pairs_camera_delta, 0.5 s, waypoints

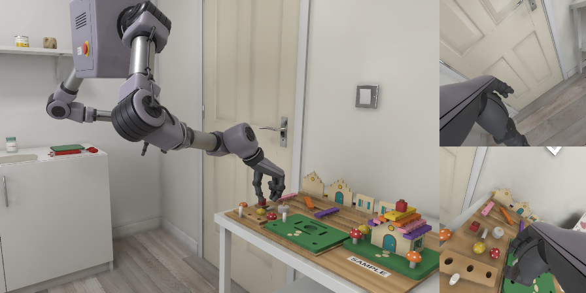R 148 157 1041, 0 98 18, 91 -7 40, 24, tips 15 27 124, 22 67 125, 5 66 125, -11 40 66, -27 38 59. L -332 29 1695, -2 98 19, -81 10 -58, 96, tips 15 12 123, 26 -105 124, 5 -106 125, -16 -106 122, -40 -102 103. Base. Camera 1237, 1 -98 -18

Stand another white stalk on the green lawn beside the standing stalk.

R: position x=-79 y=-1 z=+39 rotation rx=+0.6 ry=+18.1 rz=+3.8 grip=+1 thumb thumb_x=+0 thumb_y=+0 thumb_z=+0 index index_x=+0 index_y=+0 index_z=+0 middle middle_x=+0 middle_y=+0 middle_z=+0 ring ring_x=+0 ring_y=+0 ring_z=+0 little little_x=+0 little_y=+0 little_z=+0 | L: position x=+0 y=-1 z=+1 | base forward=+0 left=+0 turn_left=+0.0
